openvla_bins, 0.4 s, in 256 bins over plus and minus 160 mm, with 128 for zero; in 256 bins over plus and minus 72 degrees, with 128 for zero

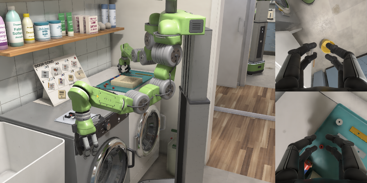R -121 -183 2491, -9 65 75, 98 -7 18, 23, tips 18 -19 147, 18 19 146, -18 19 146, -18 -19 146. L -204 247 1155, 5 96 28, 61 19 -77, 24, tips 18 20 147, 18 -20 147, -18 -20 146, -18 20 146. Base. Camera 1573, 0 -94 -34

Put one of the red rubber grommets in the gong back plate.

128 146 134 129 128 129 45 128 128 128 128 128 128 128 128 128 128 128 128 128 128 128 128 128 128 47 128 128 128 128 128 128 128 128 128 128 128 128 128 128 128
